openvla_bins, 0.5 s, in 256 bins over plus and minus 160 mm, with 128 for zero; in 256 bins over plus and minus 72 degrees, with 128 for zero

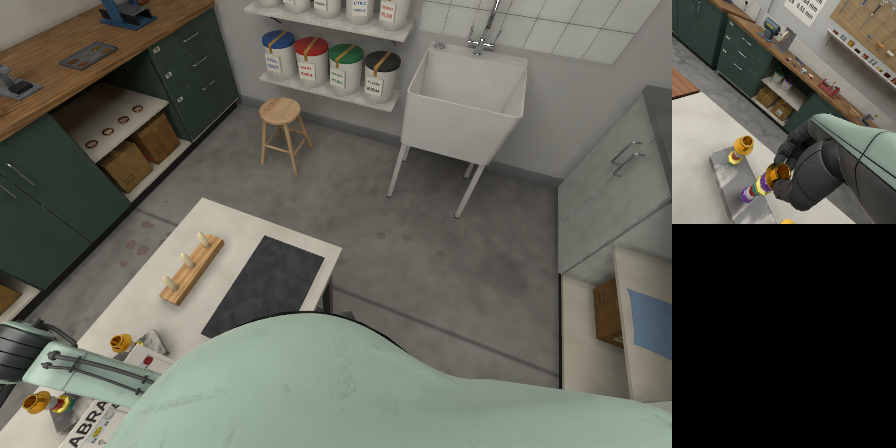R -582 296 620, -1 57 82, -96 -25 16, 19, tips 14 37 148, 31 74 149, 8 77 149, -13 52 68. Base. Camera 878, 0 -56 -83

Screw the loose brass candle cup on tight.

128 128 128 128 136 139 10 130 128 127 128 128 128 128 128 128 128 128 128 128 128 128
